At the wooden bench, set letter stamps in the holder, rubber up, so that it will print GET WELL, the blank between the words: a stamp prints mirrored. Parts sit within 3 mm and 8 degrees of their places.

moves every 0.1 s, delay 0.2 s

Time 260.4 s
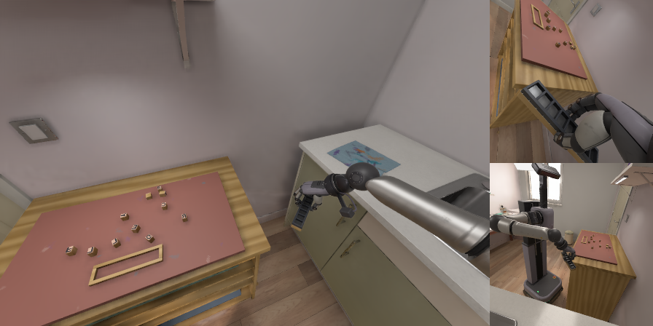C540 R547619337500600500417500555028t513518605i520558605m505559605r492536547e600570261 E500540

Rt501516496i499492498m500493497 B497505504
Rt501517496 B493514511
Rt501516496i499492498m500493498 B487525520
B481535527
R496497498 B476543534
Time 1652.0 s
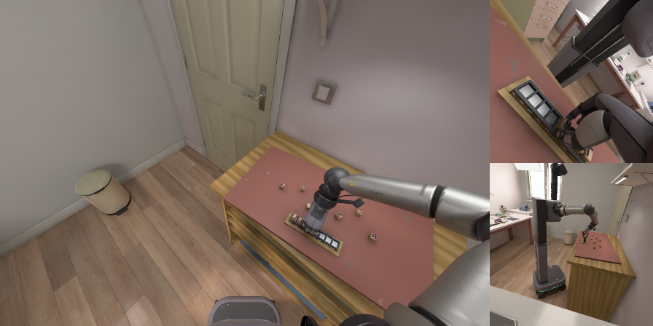C548 R553647308505599509440510421008t513524604i513551605m506537560r492534553e595562271 E500548

Rt501513496i502487495m500500497r500500498
R500500500500500500500t501511497i501489496m500500497r500500498
Rt501510497i501490497r500500498
Rm500500498r500501498
R499501500m500500498r500501498
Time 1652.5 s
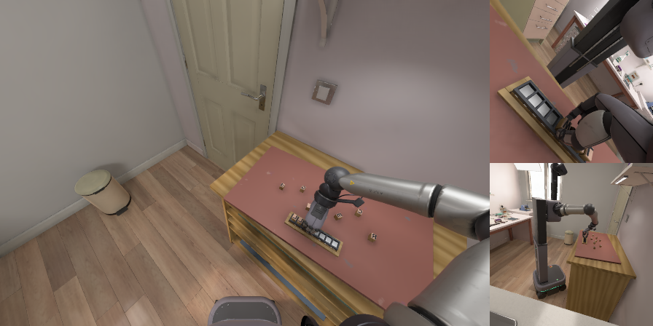C548 R554647308505600507440509421008t513524604i513552605m506537556r492534550e595563271 E500548

R499501500498500501500m500500498
R500502500497500502500
R500502501497500502500i501489496m500501499r500501499
R500502501497500502500
Rt502512497i502488496
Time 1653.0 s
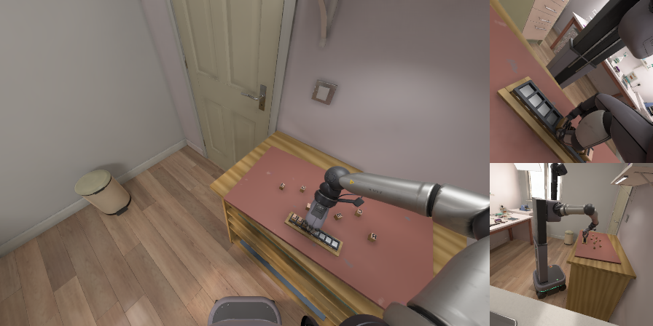C548 R554647308503600505440506420008t513524604i513552605m506537553r492535548e595563272 E500548

Rt502514496i503486495
Rt502516495i503484494
hold
hold
R500501500t501512497i501487496
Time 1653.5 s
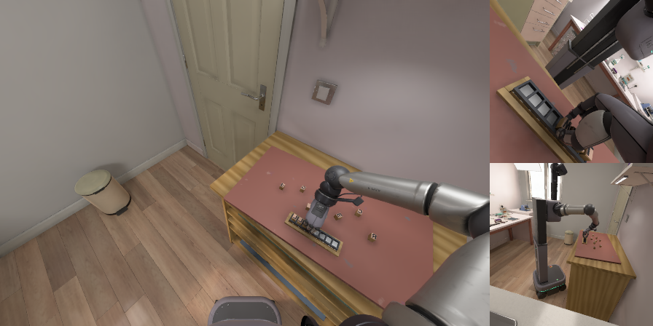C548 R554647308502600503440504420008t513525604i514552605m506538553r492536547e595563273 E500548

R500500500t500504499i500496499
Rt500499500i500501500
R499499500t501498500i501502500
Rt501497500i501503500
Rt500497500i500503500
